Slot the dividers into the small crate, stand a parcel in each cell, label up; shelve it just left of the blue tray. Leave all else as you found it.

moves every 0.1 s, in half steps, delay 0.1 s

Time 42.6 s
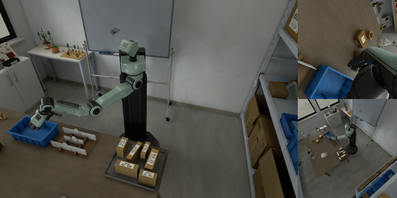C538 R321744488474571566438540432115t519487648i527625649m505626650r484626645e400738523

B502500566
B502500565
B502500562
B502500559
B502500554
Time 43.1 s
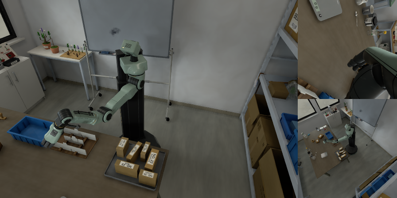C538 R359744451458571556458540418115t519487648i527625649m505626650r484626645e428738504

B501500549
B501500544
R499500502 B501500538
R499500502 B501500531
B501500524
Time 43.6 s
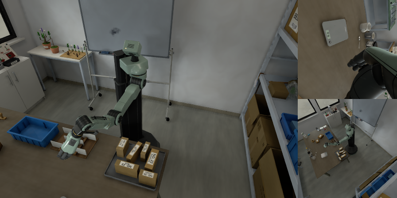C538 R384744435450571549471540413115t519487648i527625649m505626650r484626645e443738498

R497500501 B501500517
R496500502 B500500509
B498500505
B491500510
B481500522
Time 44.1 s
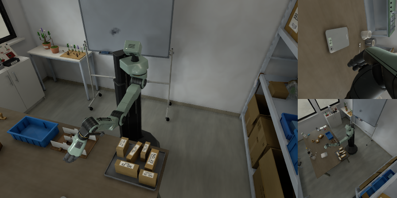C538 R392744432447571547475540412115t519487648i527625649m505626650r484626645e449738497

R501496503 B471499533
B464499543
R503498502 B457498550
B452498556
B450497559
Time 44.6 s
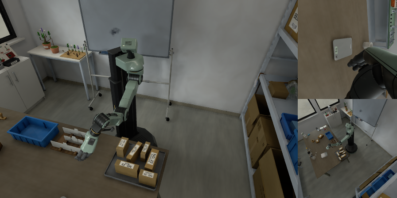C538 R409744436441571538489540409115t519487648i527625649m505626650r484626645e455738508

B450497560
B451497557
B454498552
B459498546
B466499539
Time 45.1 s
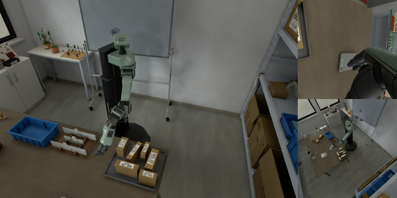C538 R431744447434571523511540409115t519487648i527625649m505626650r484626645e460738530

R501500498 B475499529
B485499518
R501502498 B494500507
R499502497 B494500499
B486500495
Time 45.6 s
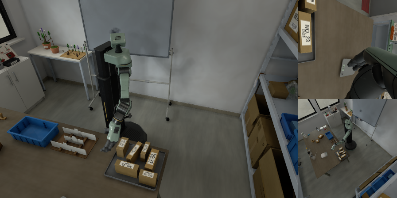C538 R436744451432571519516540410115t519487648i527625649m505626650r484626645e460738535

B475500492
B465500488
B457500486
B451500484
B447501482
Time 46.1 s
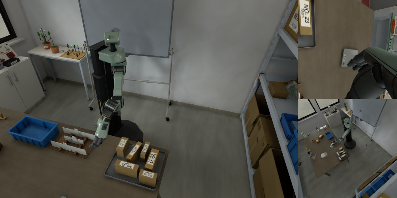C538 R414744460433571522513540409115t519487648i527625649m505626650r484626645e443738542

B443501480
B441501481
B441501482
B443501482
B447501484
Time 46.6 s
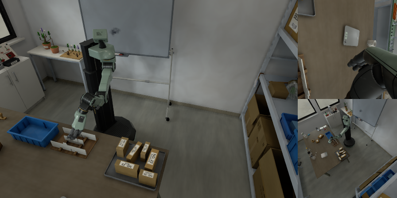C538 R369744480435571527506540408115t519487648i527625649m505626650r484626645e403738561

B453501485
B460501488
B469500491
B478500494
B487500496
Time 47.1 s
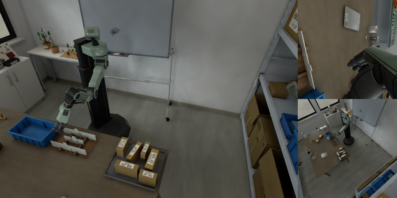C538 R346744493436571529502540408115t519487648i527625649m505626650r484626645e384738571

hold
hold
R503500499
hold
hold
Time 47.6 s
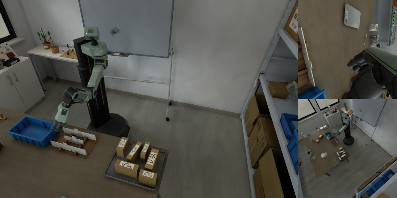C538 R344744494436571530502540408115t519487648i527625649m505626650r484626645e381738573

hold
hold
hold
Rr500499500
Ri502500500m501500500r500479501
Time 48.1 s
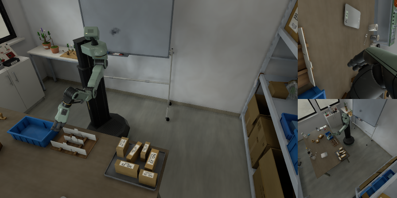C538 R344744494436571530502540408115t519487648i527625649m505626650r484626645e381738573

Ri503500500m502500500r500444487
Rm502500500r502428452
Rm502500500r503453441
Rr502483457
hold
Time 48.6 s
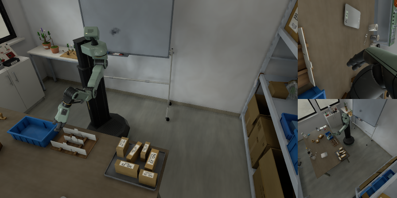C538 R344744494436571530502540408115t519487647i530625649m508626650r486549592e381738573

Rr500499493
R502502501t500501500i501496501m500499500r500501495
R505516508496504500500t500505501i501493501m500495500
R511536513490510501500t500508501i500490500m500492500
R515560521484518500500t500509501i500490500m500490500
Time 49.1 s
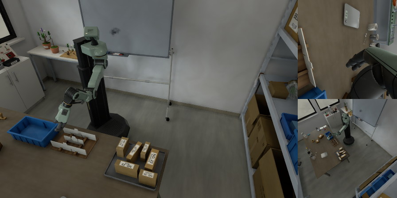C538 R345748496437572529498536407107t520492648i531617650m508621650r486549580e381744575

R518574525478522501500t500510500i500491500m500490500
R513570524473520502500t500510500i500491500m500490500
R510560522470518503500t500510500i500490500m500489500
R509566527469514505500t500510500i500489500m500489500
R512580533471512506500t500511500i500489500m500489500
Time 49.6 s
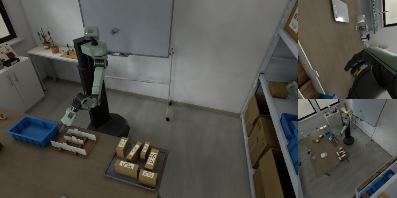C538 R348765501441578521482513402078t520507649i531602650m508605650r486549580e385766583

R517590538478510505500t500510500i500489500m500490500
R518594539484510504500t500510500i500490500m500490500
R517590534488508504500t500509500i500490500m500490500
R513582524492504502500t500509500i500490500m500489500
R508564514496502502500t500510500i500494500m500489500
